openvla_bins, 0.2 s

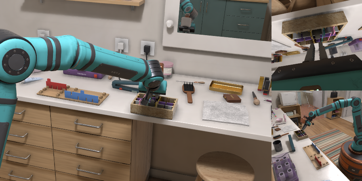R 80 20 1417, 10 38 92, -98 -11 15, 14. Camera 690, 3 -91 -41

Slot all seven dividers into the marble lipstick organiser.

109 124 133 129 101 116 33
